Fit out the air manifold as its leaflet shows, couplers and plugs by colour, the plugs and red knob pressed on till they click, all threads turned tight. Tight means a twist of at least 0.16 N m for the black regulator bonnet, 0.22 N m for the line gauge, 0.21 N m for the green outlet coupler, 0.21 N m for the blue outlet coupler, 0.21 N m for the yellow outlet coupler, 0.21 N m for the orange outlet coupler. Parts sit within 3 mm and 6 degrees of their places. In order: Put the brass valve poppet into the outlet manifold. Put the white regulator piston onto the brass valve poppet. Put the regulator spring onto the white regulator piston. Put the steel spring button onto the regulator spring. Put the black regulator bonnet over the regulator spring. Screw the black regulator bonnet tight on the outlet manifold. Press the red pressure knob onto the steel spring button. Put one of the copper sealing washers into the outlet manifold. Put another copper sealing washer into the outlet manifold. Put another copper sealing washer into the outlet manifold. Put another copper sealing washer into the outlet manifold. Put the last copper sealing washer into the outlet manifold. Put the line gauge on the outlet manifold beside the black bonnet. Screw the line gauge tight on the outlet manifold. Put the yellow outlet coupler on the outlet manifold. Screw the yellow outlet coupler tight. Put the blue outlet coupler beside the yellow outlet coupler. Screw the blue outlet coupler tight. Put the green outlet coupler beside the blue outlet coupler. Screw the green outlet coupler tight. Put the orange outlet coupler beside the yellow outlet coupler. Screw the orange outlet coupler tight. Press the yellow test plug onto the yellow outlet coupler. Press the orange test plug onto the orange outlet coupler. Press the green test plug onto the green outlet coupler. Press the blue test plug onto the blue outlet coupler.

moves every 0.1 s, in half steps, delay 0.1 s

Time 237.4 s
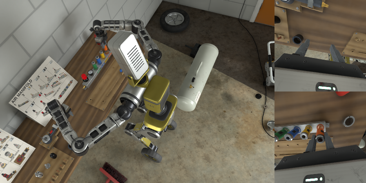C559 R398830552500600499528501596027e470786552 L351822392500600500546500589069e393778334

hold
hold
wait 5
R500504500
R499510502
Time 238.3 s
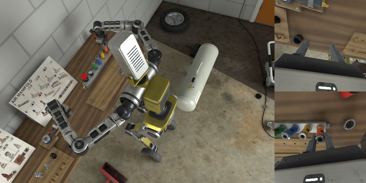C559 R398830552500600499526501597027e470786552 L351822392500600500546500589069e393778334

R499516502
R500516500
R501514498
R500510500
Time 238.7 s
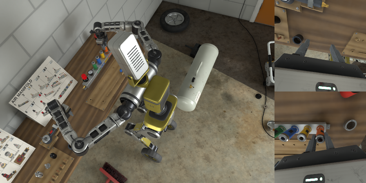C559 R398834552500600499526501597027e470787553 L351822392500600500546500589069e393778334

R500506500
hold
hold
R500502500500548500500
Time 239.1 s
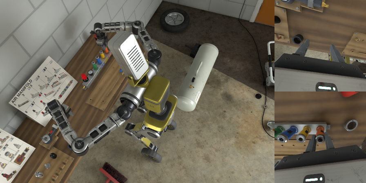C559 R398835552500600500526500597028e470788553 L351822392500600500546500589069e393778334

R500502500500596500500
R500502500500614500500
R500502500500616500500
R500502500500616500500e500492500
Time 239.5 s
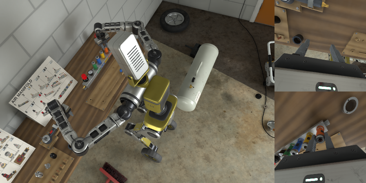C559 R398835552500600500587500550028e470788553 L351822392500600500546500589069e393778334

R500502500500616500500
R500502500500616500500
R500502500500616500500
R500502500500616500500
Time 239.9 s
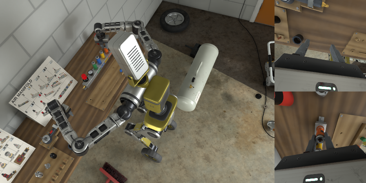C559 R398835552500600500594500466028e470787553 L351822392500600500546500589069e393778334

R500502500500616500500
R500502500500616500500
R500502500500618500500
R500502500500618500500
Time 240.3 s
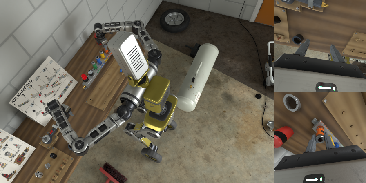C559 R398835552500600500533501406028e470787553 L351822392500600500546500589069e393778334

R500502500500616500500
R500502500500616500500
R500502500500616500500e500496500
R498502499500616500500
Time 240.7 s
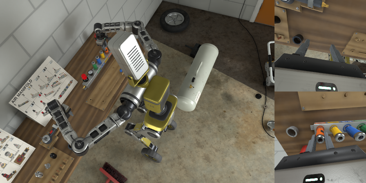C559 R398835552500600500449500414028e470787553 L351822392500600500546500589069e393778334

R498502499500616500500
R498502499500616500500
R498502499500616500500
R498502499500616500500e503494499
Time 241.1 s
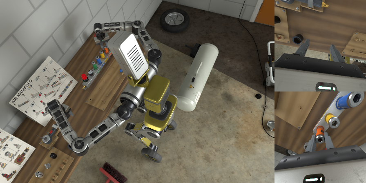C559 R398835552500600500401501484028e470787552 L351822392500600500546500589069e393778334

R498502499500616500500
R498502499500616500500
R500502500500616500500
R500502500500616500500
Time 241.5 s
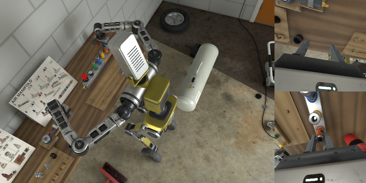C559 R398835552500600500424500565028e470787552 L351822392500600500546500589069e393778334

R500502500500608500500
R500502500500568500500
R498502499500526500500
hold
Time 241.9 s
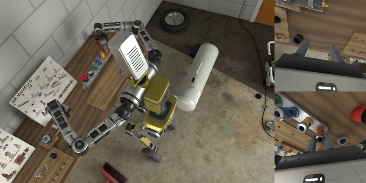C559 R398835552500600500467500594028e470787552 L351822392500600500546500589069e393778334

hold
R500502500500448500510
R500502500500398500500
R500502500500382500500
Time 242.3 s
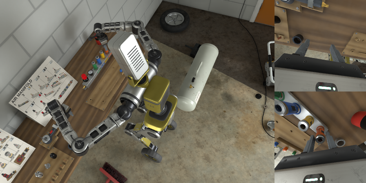C559 R398835552501600500435501576038e470787552 L351822392500600500546500589069e393778334

R500500500499382502500
R500500500499380502500
R500500500500380500500e498492499
R500498500502382501500
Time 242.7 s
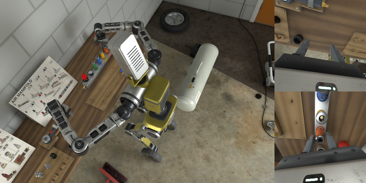C559 R398835552501600500400501497038e470787553 L351822392500600500546500589069e393779334

R498498499500382500500
R500500500500380500500
R500500500500380500500
R502500501500382500500
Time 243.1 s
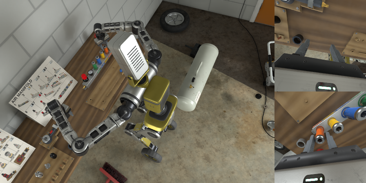C559 R398835552500600500440500420038e470787552 L351822392500600500546500589069e393779334

R500500500500382500500
R500500500500380500500
R500500500500380500500
R499500502500382500500
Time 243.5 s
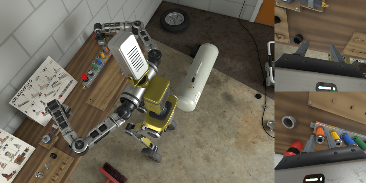C559 R398835552500600500525500403038e470788553 L351822392500600500546500589069e393779334

R499500502500382500500
R500500500500380500500e502496501
R500500500500380500500
R500500500500380500500
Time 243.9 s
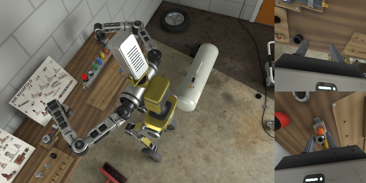C559 R398835552500600501591500459038e470787553 L351822392500600500546500589069e393778334

R500502500498382499500
R500500500498382499500
R498500499500380500500
R500500500500380500500
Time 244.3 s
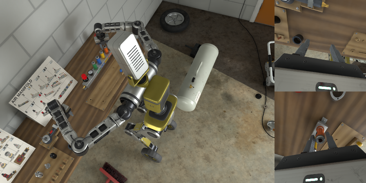C559 R398835552500600500589500545038e470788553 L351822392500600500546500589069e393778334

R501500498500398500462
R500500500500480500500
R500500500500568500500e500496500
R500500500500612500500
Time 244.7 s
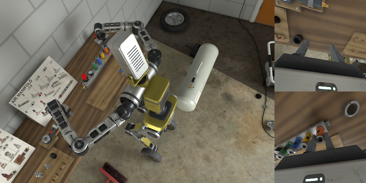C559 R398835552500600500580500560027e470788553 L351822392500600500546500589069e393778334

R500500500500620500500
R500500500500620500500
R500500500500620500500
R500500500500620500500e498492499
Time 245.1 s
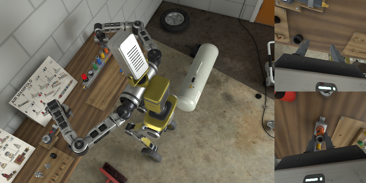C559 R398835552500600500597500475027e470788553 L351822392500600500546500589069e393778334

R500500500500618500500
R500500500500618500500
R500500500500620500500
R500500500500620500500
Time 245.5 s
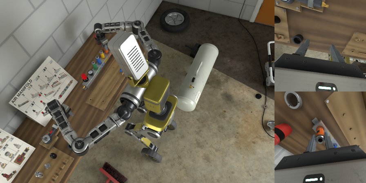C559 R398835552500600500541500409027e470787553 L351822392500600500546500589069e393779334

R500500500500620500500
R500500500500620500500
R500500500500618500500
R500500500500618500500
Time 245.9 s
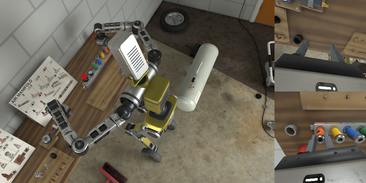C559 R398835552500600500454500411027e470788553 L351822392500600500546500589069e393779334

R500500500500620500500
R500500500500620500500e500494500
R500500500500618500500
R500500500500618500500
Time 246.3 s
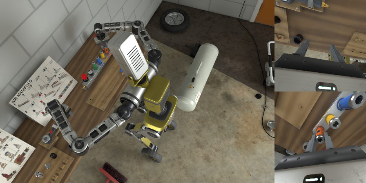C559 R398835552500600500402500480027e470787553 L351822392500600500546500589069e393778334

R500500500500620500500
R500500500500620500500
R500500500500620500500
R500500500500620500500
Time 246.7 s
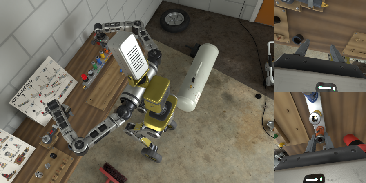C559 R398835552500600500423500564027e470787553 L351822392500600500546500589069e393778334

R500500500500610500500e500494500
R498500499500568500500
R500500500500526500500
hold
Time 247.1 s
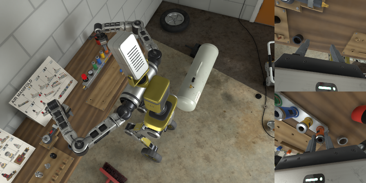C559 R398835552500600500467500594027e470787553 L351822392500600500546500589069e393778334

hold
R500500500500450500511
R500500500500400500500
R500500500500382500500
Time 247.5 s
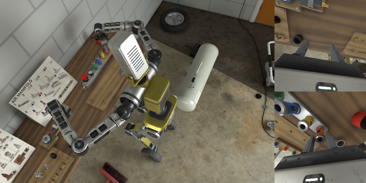C559 R398835552500600500435500576038e470787553 L351822392500600500546500589069e393778334

R500500500500380500500
R500500500500380500500
R500500500500382500500
R500500500500382500500
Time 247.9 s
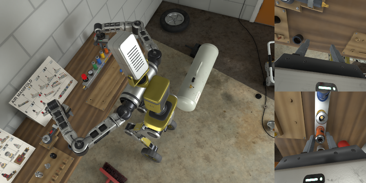C559 R398835552500600500400500497038e470788553 L351822392500600500546500589069e393778334

R500500500500380500500
R500500500500380500500e498492499
R500500500500380500500
R498500499500382500500
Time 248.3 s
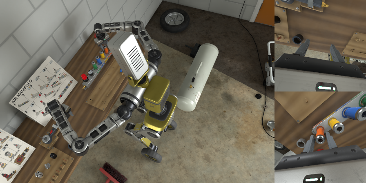C559 R398835552501600500440501420038e470787552 L351822392500600500546500589069e393779334

R500500500499382502500
R500500500500380500500
R500500500500380500500
R500500500500380500500
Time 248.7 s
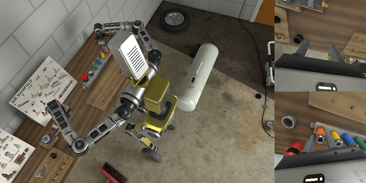C559 R398835552500600500525500403038e470787552 L351822392500600500546500589069e393779334

R502500501500382500500
R500500500500382500500
R498500499500382500500
R500500500500380500500e502494501
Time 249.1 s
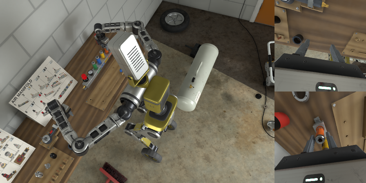C559 R398835552500600500591500459038e470788553 L351822392500600500546500589069e393779334

R500500500500380500500
R500502500500382500500
R500502500500382500500
R500500500500380500500
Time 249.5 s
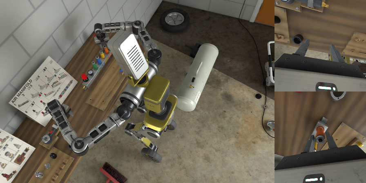C559 R398836552499600500589501545038e470788553 L351822392500600500546500589069e393778334

R500500500500396500462
R500500500500480500500
R500500500500570500500
R500500500500612500500
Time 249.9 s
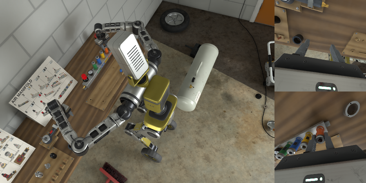C559 R398836552499600500580500560027e470788553 L351822392500600500546500589069e393778334

R500500500500620500500
R500500500500620500500e498492499
R500500500500618500500
R500500500500618500500
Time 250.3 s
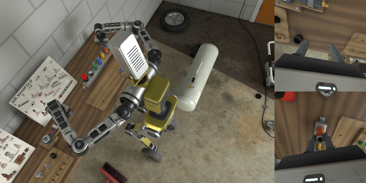C559 R398836552500600501597500475027e470787553 L351822392500600500546500589069e393778334

R500500500500620500500
R500500500500620500500
R500500500500620500500
R500500500500620500500
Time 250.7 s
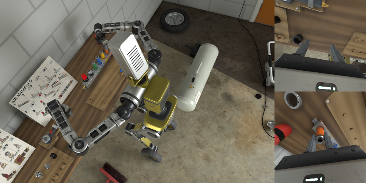C559 R398836552500600501541500409027e470788553 L351822392500600500546500589069e393778334

R500500500500618500500
R500500500500618500500
R500500500500620500500e504494500
R500500500500620500500
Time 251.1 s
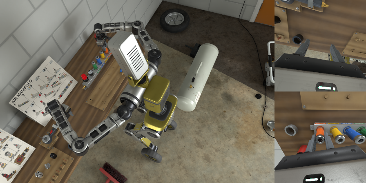C559 R398836552501600500454500411027e470787552 L351822392500600500546500589069e393778334

R500500500500620500500
R500500500500618500500
R500500500500618500500
R500500500500620500500
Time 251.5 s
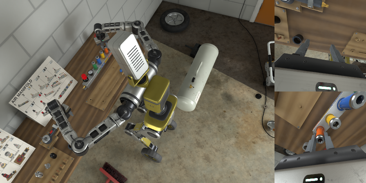C559 R398836552501600500402500480027e470787553 L351822392500600500546500589069e393778334

R500500500500620500500
R500500500500620500500
R500500500500620500500e500492500
R498500499500618500500
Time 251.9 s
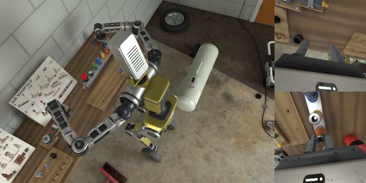C559 R398836552500600499423500564027e470787553 L351822392500600500546500589069e393778334

R498500499500610500500
R498500499500570500500
hold
R500500500500504500500
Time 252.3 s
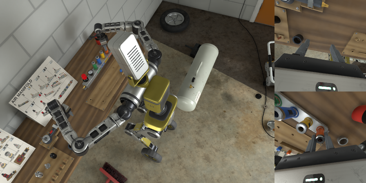C559 R398836552500600499467500594027e470787553 L351822392500600500546500589069e393778334

hold
hold
R498500499500450500511
R498500499500400500500
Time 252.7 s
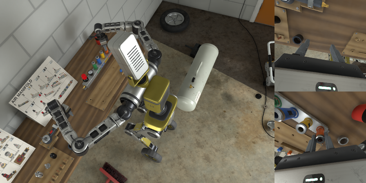C559 R398836552500600499454500589038e470787553 L351822392500600500546500589069e393778334

R500500500500382500500
R502500501500382500500
R502500501500382500500
R500500500502380501500
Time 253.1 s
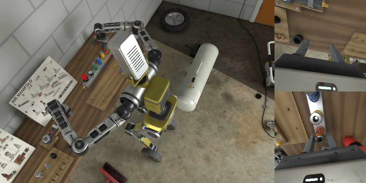C559 R398836552500600499402500520038e470788553 L351822392500600500546500589069e393778334

R500500500502380501500
R500500500500382500500
R500500500500382500500
R500500500500382500500e500494500
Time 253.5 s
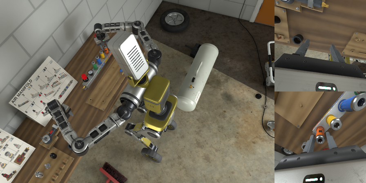C559 R398836552500600500423500436038e470788553 L351822392500600500546500589069e393778334

R500500500500382500500
R500500500500380500500
R500500500500380500500
R500500500500382500500
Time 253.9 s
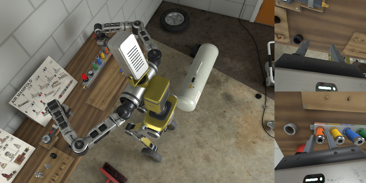C559 R398836552500600500502500400038e470788553 L351822392500600500546500589069e393778334

R500500500500382500500
R500500500500382500500
R500500500500382500500
R500500500500396500462
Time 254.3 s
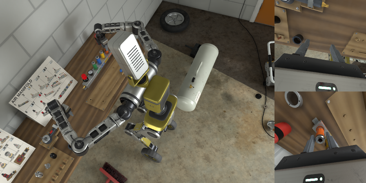C559 R398836552500600501579500439038e470788553 L351822392500600500546500589069e393778334

R500500500500478500500
R500500500500568500500e498492499
R500500500500610500500
R500500500500618500500
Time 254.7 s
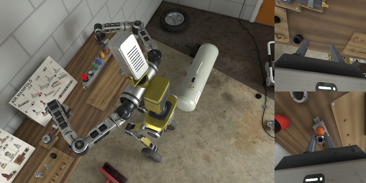C559 R398836552500600501560500420027e470787553 L351822392500600500546500589069e393779334

R500500500500618500500
R500500500500618500500
R500500500500616500500
R500500500500616500500
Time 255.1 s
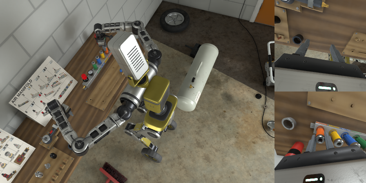C559 R398836552500600500477500403027e470788552 L351822392500600500546500589069e393779334

R500500500500618500500
R500500500500618500500
R500500500500618500500
R500500500500618500500e500492500
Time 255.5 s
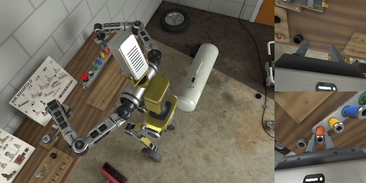C559 R398836552501600500410500456027e470788552 L351822392500600500546500589069e393779334

R500500500500616500500
R500500500500616500500
R500500500500618500500
R500500500500610500500
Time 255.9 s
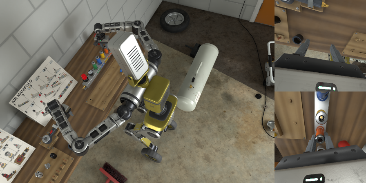C559 R398836552500600499409500540027e470787553 L351822392500600500546500589069e393778334

R498500499500572500500
R500500500
hold
hold
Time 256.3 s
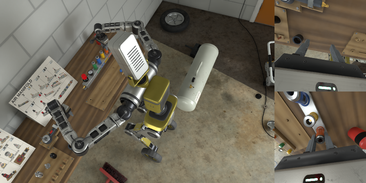C559 R398836552500600499425500566027e470787553 L351822392500600500546500589069e393778334

R500500500500536500500
R500500500501564498500
R502500501501550498500
R502500501500524500500
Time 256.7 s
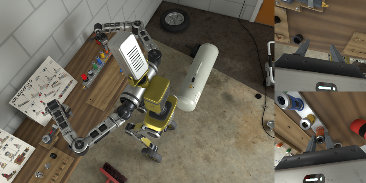C559 R398836552500600500445500584028e470787553 L351822392500600500546500589069e393778334

hold
hold
R502500501500504500511
hold
